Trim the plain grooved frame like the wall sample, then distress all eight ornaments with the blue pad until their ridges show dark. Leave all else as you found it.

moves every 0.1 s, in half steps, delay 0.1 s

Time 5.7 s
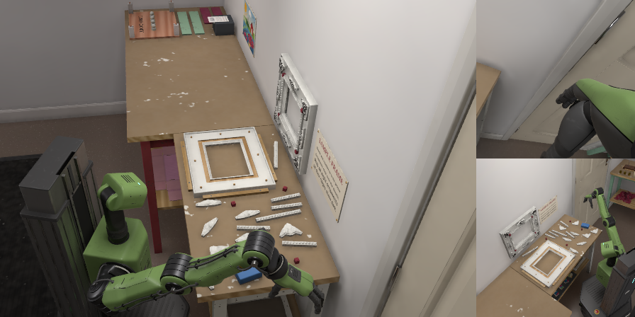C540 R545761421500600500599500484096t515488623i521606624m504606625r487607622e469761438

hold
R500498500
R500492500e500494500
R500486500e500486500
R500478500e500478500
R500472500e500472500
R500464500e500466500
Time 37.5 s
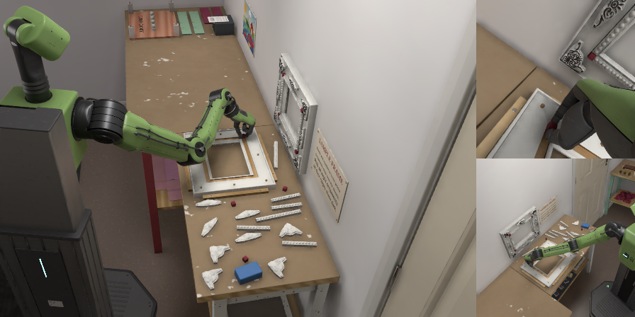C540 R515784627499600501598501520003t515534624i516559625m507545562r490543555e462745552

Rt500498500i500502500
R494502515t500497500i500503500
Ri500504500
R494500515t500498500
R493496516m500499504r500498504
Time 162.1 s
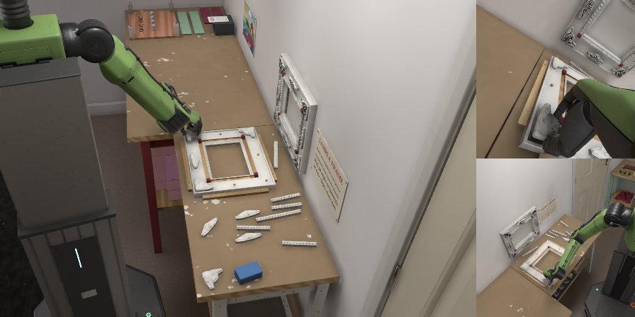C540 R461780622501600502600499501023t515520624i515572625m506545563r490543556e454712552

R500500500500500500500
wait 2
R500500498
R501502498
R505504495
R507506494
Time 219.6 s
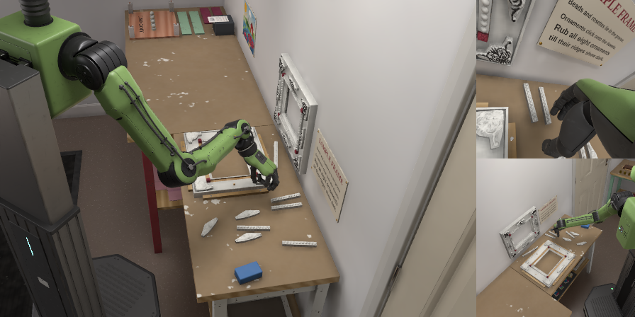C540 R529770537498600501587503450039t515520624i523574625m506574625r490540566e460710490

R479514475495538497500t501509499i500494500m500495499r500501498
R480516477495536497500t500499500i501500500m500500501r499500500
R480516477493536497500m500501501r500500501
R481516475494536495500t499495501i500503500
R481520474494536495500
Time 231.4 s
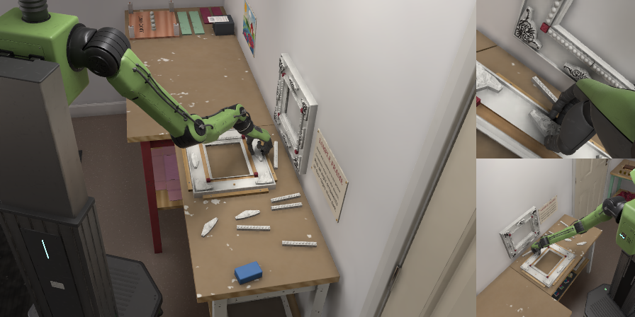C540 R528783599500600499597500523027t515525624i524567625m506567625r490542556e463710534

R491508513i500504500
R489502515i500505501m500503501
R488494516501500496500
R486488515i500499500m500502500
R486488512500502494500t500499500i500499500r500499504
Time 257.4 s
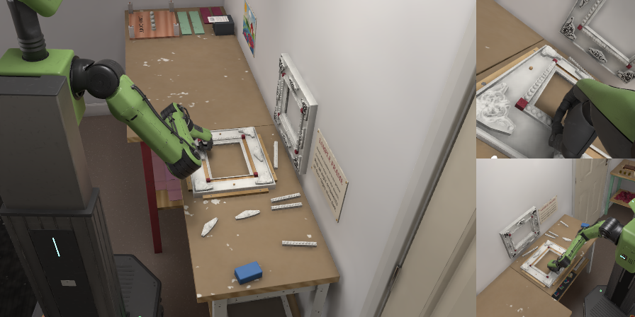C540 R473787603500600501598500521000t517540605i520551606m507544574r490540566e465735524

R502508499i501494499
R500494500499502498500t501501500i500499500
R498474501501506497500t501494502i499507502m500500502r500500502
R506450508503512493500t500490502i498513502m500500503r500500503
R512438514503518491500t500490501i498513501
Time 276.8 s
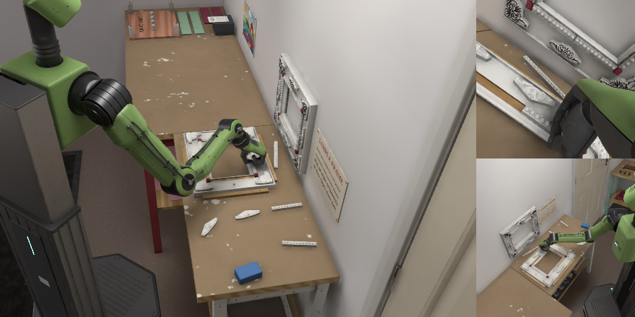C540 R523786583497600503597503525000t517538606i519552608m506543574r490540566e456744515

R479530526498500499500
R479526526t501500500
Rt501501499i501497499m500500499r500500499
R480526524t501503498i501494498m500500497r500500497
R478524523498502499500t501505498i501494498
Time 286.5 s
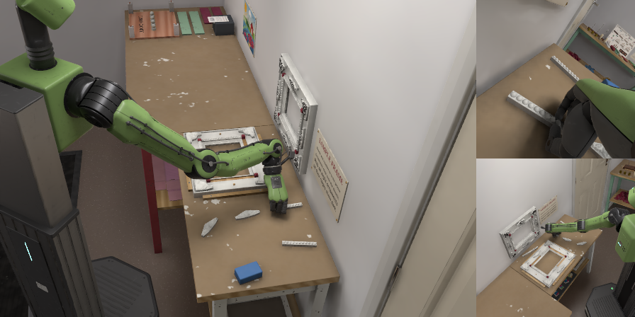C540 R544793530500600499522499402002t518534605i518559607m506543571r490540563e474727517

Rm500500497r500500497
Rm500500497r500501497
hold
Ri501494497m500500497r500501497
R490494497
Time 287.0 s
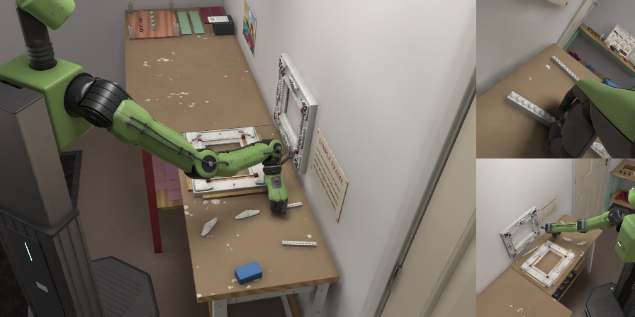C540 R544793530500600499522499402002t518534606i519559608m506543566r490541558e474727517

R492484498498498499500
R492468498496496498500m500501498r500501499
R493446501495490497500
R492430507493484496500
R492430511495476493500
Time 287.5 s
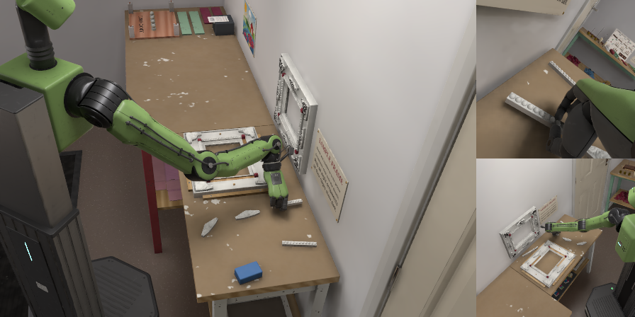C540 R544786531502600496527496404003t518534606i519559608m506544563r490542556e474728512

R491438516496470491500
R481460517496466491500
R472476519496466491500
R457492520496466491500
R447498521497464494500
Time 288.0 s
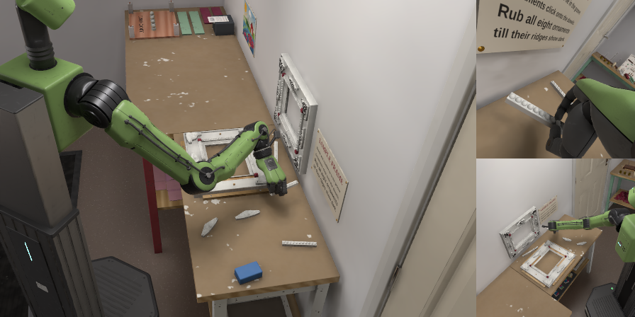C540 R540774533511599494552490415003t518534606i519559608m506544563r490542556e471730498

R432504520496464495500
R423508520495464497500
R413512517496464500500
R407514515496464503500
R402516513495466504500
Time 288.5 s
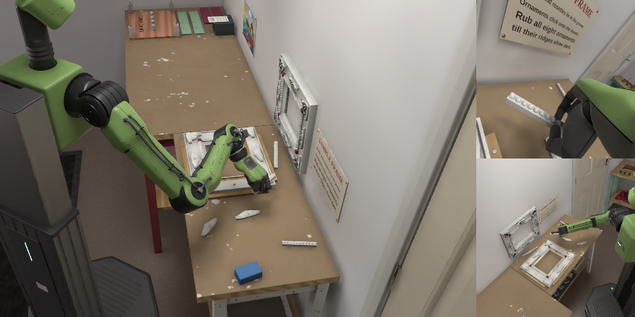C540 R522773532515599496576485437003t518534606i519559608m506544563r490542556e465730481

R401518510494466506500
R407522508496466507500
R415524510497464505500
R422526510497464505500
R429526509497466505500
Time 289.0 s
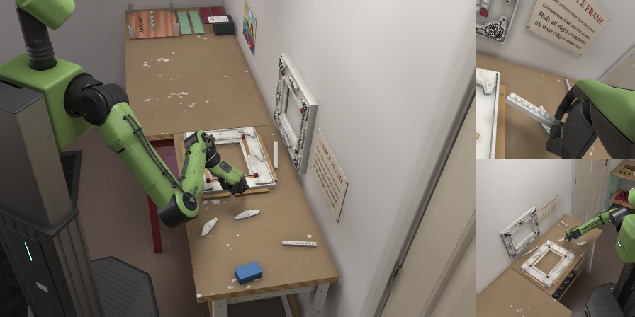C540 R502773529511599497593488464003t517534606i519559608m506544563r490542556e460725467

R437530511499470506500
R448534512502476505500
R460530515
hold
R476520514500500500500
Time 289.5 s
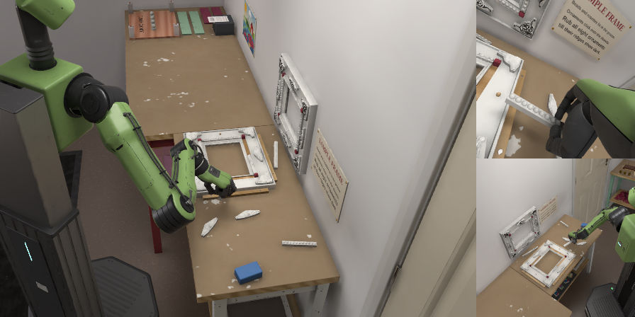C540 R494776528507600499598493484003t517534606i519559608m506544563r490542556e459721461

hold
hold
B500500501
B500500510
B499500526
R479518518 B499500545
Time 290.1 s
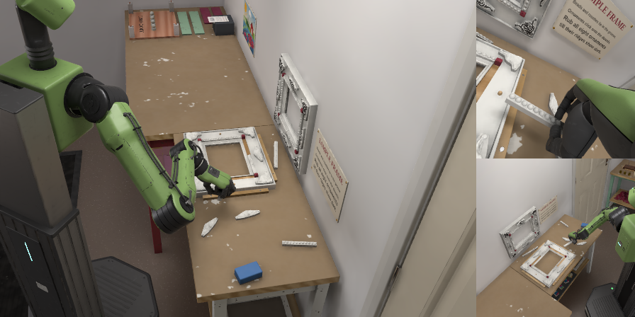C540 R494776530507600499599493485003t517534606i519559608m506544563r490542556e461721463

B499500559
B498500567
R478518514t502505498m500501500r500501500 B498500568
B498500563
B499500553
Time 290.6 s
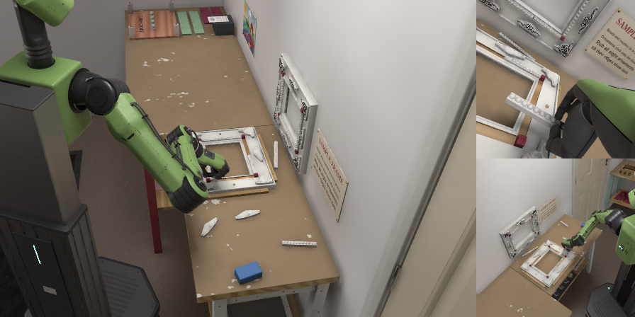C540 R486776557507600501600493507003t518534606i519559608m506545563r490543556e469722486

B499500537
B500500518
R476518504
hold
hold
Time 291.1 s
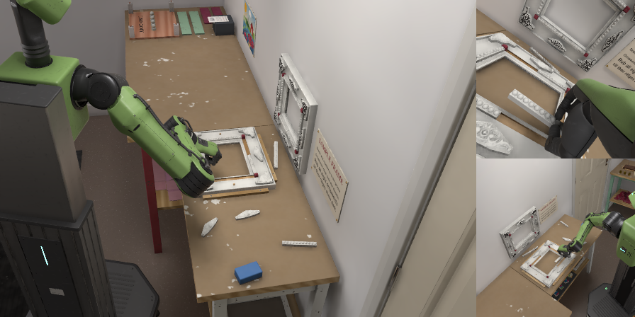C540 R482776568507600501598493516003t519534606i519559608m506545563r490543556e470721493

hold
hold
R472548505498492504500
R467574503498484510500
R469566502498486507500
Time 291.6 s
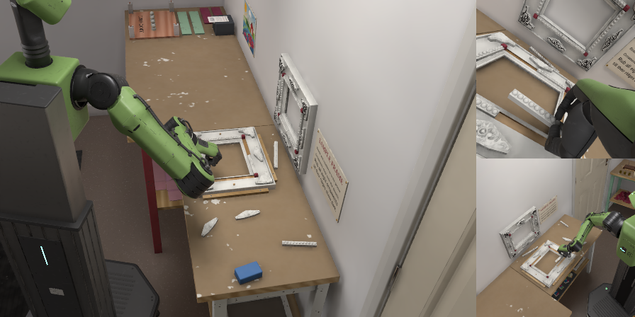C540 R481780567504600501598496519003t519534606i519559608m506545563r490543556e468723491

hold
hold
hold
R476522503508500500500
R477526502514500503500
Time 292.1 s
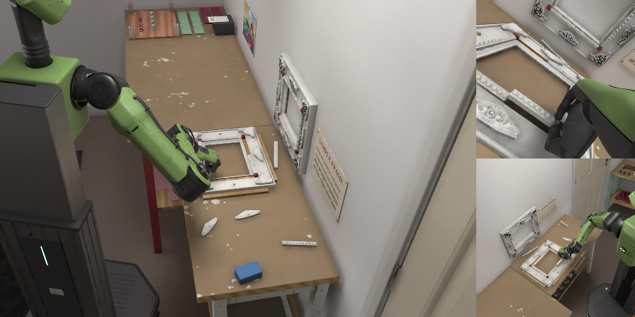C540 R480784568502600501597498524003t519534606i519559608m506545563r490543556e468722490

R477528502511500503500
R477528502
R479526501t499506498i501494496
R477522499
R477522499494500497500
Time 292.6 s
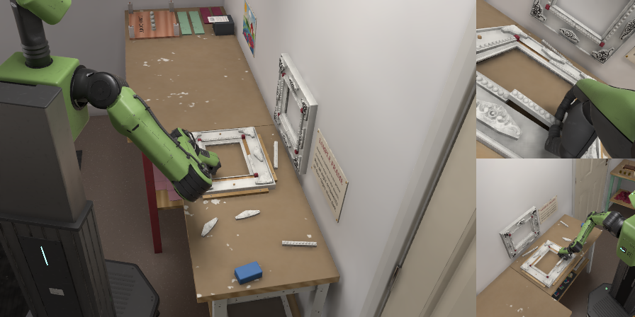C540 R481787568499600507597500524003t518534606i518559608m506545563r490543556e469721488

R476524503487500495500
R474526505489502497500
R474524505
R473522503499500499500
R473520503
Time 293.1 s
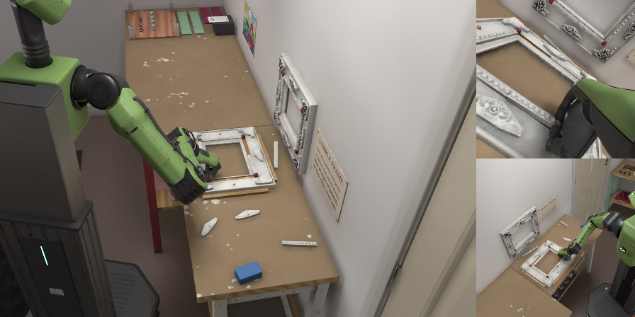C540 R480788568499600500597501523003t518534606i518559608m506545563r490543556e465725490

R473520503500500500500
R472520502
R473520503
R476520503
hold
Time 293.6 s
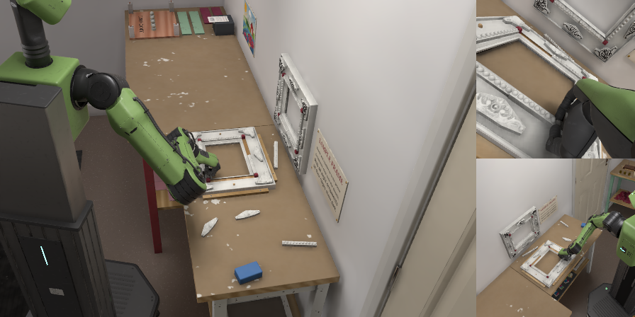C540 R480789568499600500597501523003t518534606i518559607m506545563r490543556e465726490

hold
Rt500503499i500497499
R474516505t499500500i500499500
Rt500498500i500502500
Rt500497500i500503499
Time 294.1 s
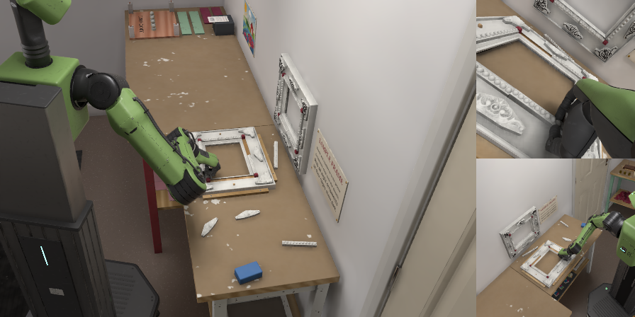C540 R480789568499600500597501523004t518533607i518560608m506545563r490543556e465726490

R474516505t501497500i500503499
R474514505t500498500i500502500
R474508505500500497500i500502501m500499505r500498504
R476504503502500496500t499505500i500497501m500498511r500497510
R476502503i500496501
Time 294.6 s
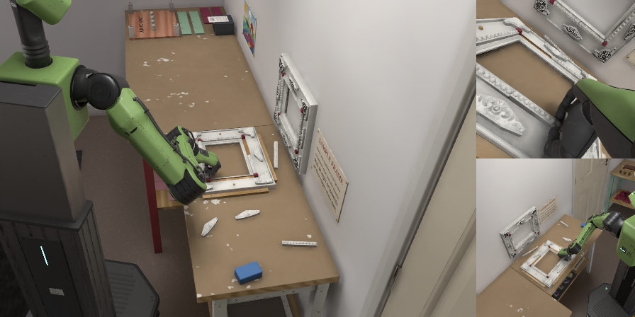C540 R480787568499600500597500523007t518531607i518563608m506544568r490541560e465725490

R474504505i500495500m500500507
R471508519i500495500
R470512533499500499500t500501500i501494500
R470516541499500501500t500501500i501495500
R469518540t500502500i501494500
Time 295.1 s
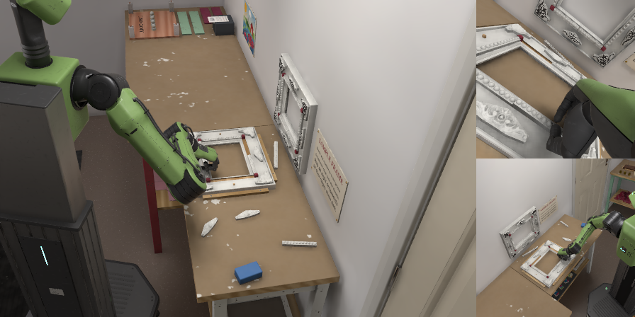C540 R479785572500600500597500523000t517536607i519555608m506544574r490540566e464729494

R471520527t500503500i500496499
R473524515500500500500t500503500
R474532508500500500500t500504500
R474538508501500501500t500505500
R474536505t501501499i500499500
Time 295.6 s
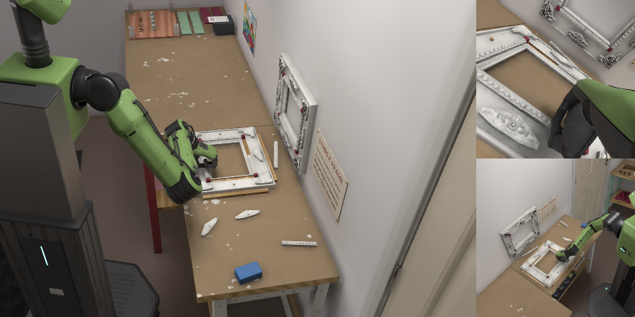C540 R478786575498600501597502524000t517539606i519551607m506544574r490540566e461732496

R477534505t501503498i500496499m500500498r500500499
R479530506497500500500m500500497r500500497
hold
Ri500497500m500500497r500500497
R476526506r500500498
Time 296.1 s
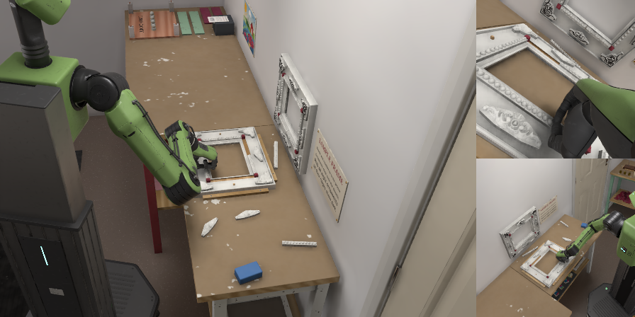C540 R478787575497600500597503523000t517539605i520551605m507544571r490540563e461733496

R474516508499502499500t501500500i500501501m500500499r500500499
R473504509500502497500t501494502i499509502m500500502r500500502
R473492512500504494500t500490501i498514502m500499503r500500504
R474488510500504494500t500490501i498513501m500499503
R473498509499504496500m500500502
hold
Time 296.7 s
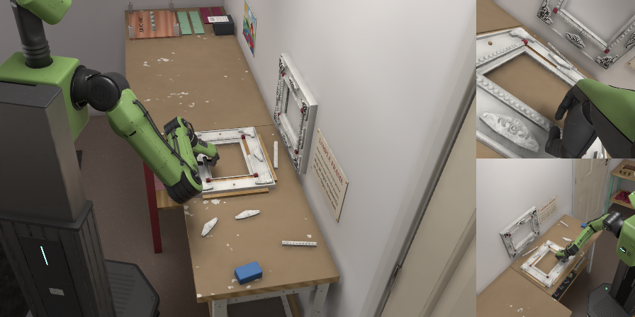C540 R478782576499600501598501521009t517530606i518564608m507543573r490540566e462732497

hold
hold
B501500497
B503500488
B507500474
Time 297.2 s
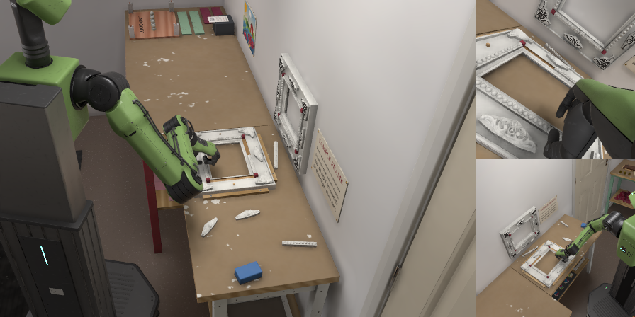C540 R480782574499600500598501519011t518528607i517566608m507543574r490540566e462732497

R474518508 B511500459
B514499446
B516499436
R475518510 B519499429
B520498424
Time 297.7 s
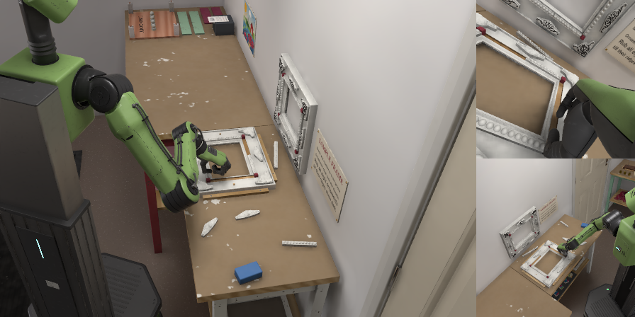C540 R491782559499600500600501500011t518528607i517566608m507543574r490540566e459732485

B521498420
B521498420
B520498424
B518499429
B516499437
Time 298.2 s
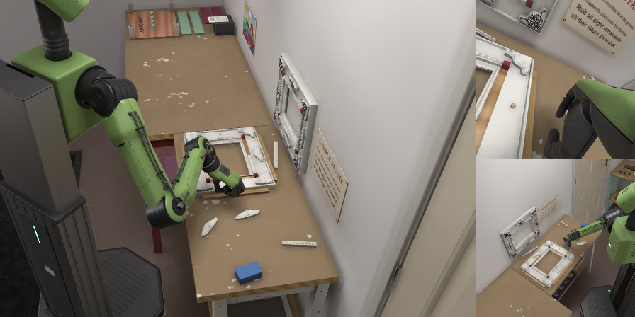C540 R502782530499600500596501471011t518528607i517566608m507543574r490540566e451732470

B514499447
B511500459
B508500474
R482516524 B504500487
hold
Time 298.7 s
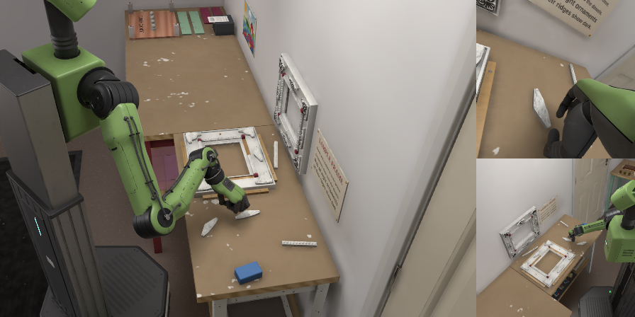C540 R504782519499600500592501461011t518528607i517566608m507543574r490540566e446732464

hold
hold
hold
hold
R493498523497508495500
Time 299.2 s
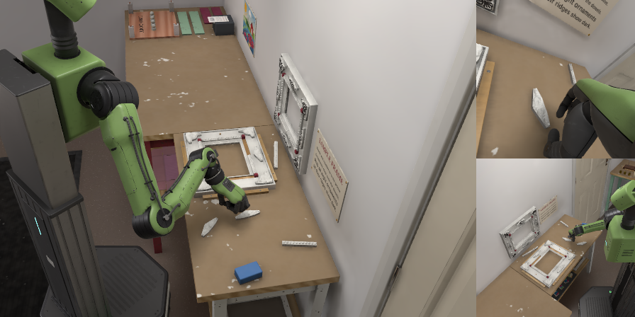C540 R504782519499600500592501461011t518528607i517566608m507543574r490540566e446732464

R508480522495516493500
R523476517493524492500
R535484509491532492500
R542494503493536492500
R549502500493536492500
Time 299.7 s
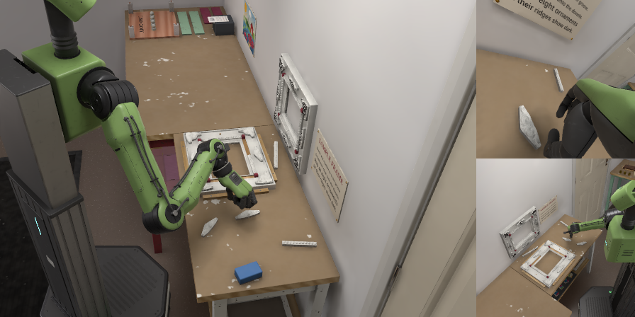C540 R515774516505600495579493439012t518528607i517566608m507543574r490540566e454733471

R558506498496536491500
R566506496498536489500
R571506493498536489500
R572506489498536491500
R570506486497536493500
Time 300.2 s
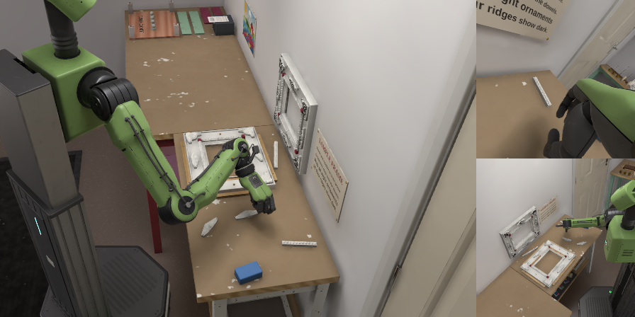C540 R532774509509599492557488419012t518528607i517566608m507543574r490540566e463732479

R567506482499536496500
R561506480499536496500
R556506479500536498500
R548508477500536498500
R540508474502536498500
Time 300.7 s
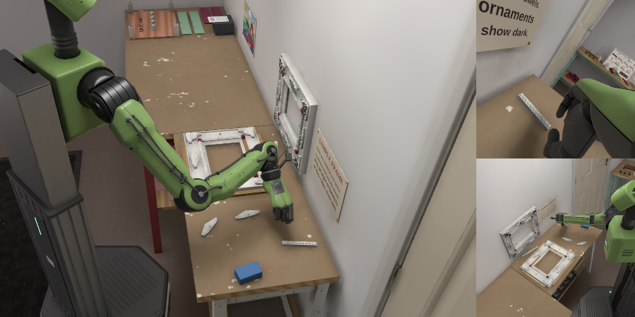C540 R547774501507599490528488405012t518528607i517566608m507543574r490540566e473729489

R533510470502536498500
R529512467502534498500
R520522472504530499500
R512528480505522497500
R502520490503512497500
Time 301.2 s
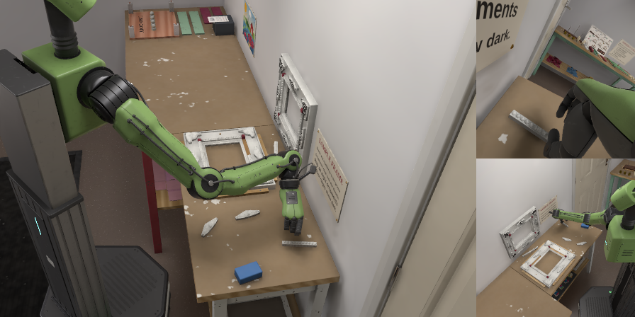C540 R554779493505600492500492400012t518528607i517566608m507543574r490540566e479726497

R497506497500504498500
hold
R494498501
hold
hold
R506526491505500497500
